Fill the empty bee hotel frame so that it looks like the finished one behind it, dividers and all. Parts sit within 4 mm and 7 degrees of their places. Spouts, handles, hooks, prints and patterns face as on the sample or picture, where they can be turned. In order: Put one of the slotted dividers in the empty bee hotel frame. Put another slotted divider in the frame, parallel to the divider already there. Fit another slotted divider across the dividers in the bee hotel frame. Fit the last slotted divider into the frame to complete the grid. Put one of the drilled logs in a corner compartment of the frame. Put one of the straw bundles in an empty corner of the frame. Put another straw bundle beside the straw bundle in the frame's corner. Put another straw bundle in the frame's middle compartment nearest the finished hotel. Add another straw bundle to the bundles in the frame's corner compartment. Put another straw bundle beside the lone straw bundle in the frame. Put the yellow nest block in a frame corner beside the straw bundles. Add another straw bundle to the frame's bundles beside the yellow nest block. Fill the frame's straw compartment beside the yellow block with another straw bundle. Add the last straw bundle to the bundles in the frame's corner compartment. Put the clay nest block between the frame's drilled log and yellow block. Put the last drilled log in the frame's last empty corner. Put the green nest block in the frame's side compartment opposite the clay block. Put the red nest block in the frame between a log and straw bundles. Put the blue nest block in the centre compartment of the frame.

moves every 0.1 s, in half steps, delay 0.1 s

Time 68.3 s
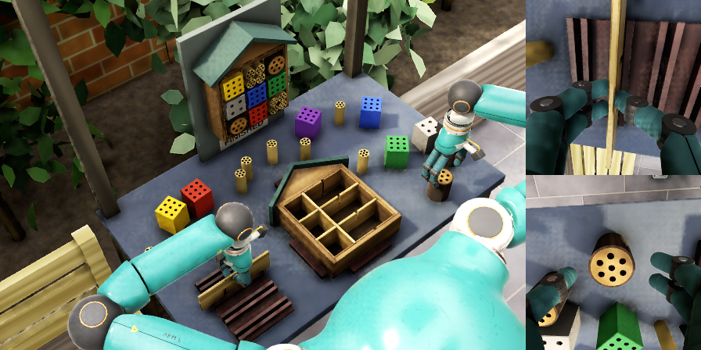C550 R594783486499600500420499440071t500455646i512543647m488543647e661726450 L471789422491599512560515421000t500508645i512491646m488491646e422731365

L543428531500470500500
L569440550500452502500
L587464563500440502500
L598488571500434500500
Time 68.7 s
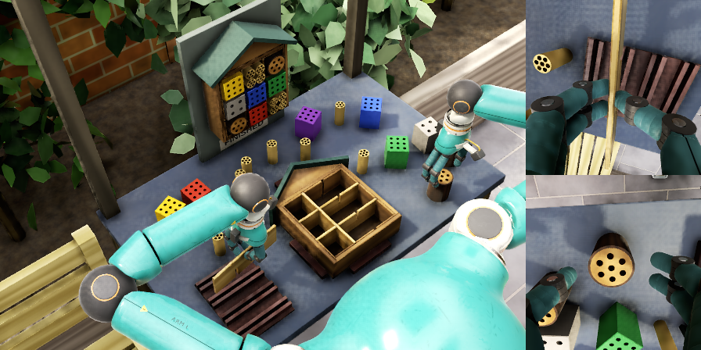C550 R594783486499600500420499440071t500455646i512543647m488543647e661727450 L483773431487599509579516441000t500508645i512491647m488491646e433720384

L602498571500430500500e596476607
L602500571500430500500
R500500500 L601500573502430500500
L599502573502430500500
